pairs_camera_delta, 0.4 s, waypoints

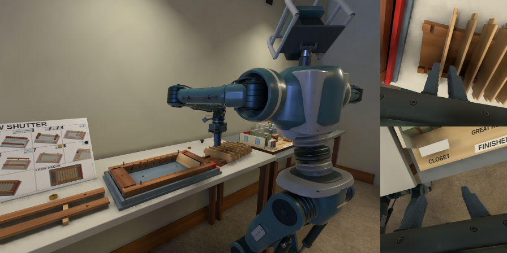R 621 10 1151, 0 98 19, 84 -11 53, 63. L 156 100 1008, 0 98 19, 72 -13 69, 16. Base. Camera 388, 0 -98 -19

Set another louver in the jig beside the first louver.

R: position x=+0 y=+0 z=+0 | L: position x=+0 y=+49 z=+9 rotation rx=+0.0 ry=-0.5 rz=-0.1 grip=+4 | base forward=+0 left=+0 turn_left=+0.0
